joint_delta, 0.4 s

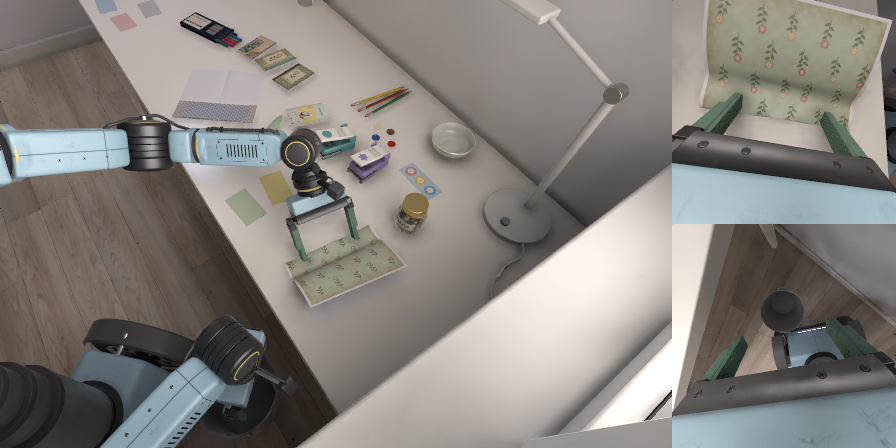R joints 59 -14 -68 54 -131 94 -118, 449 120 -9, 0 0 -100, 0 -100 0, 110. L joints 31 47 -16 70 80 -76 -59, 536 409 17, 37 -49 -79, -80 -61 0, 110. Torso joints 188. Camera 597 0 758, -6 53 -85, 98 18 4

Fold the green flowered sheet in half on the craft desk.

R500499500499500500500500 L502504500505500494508501
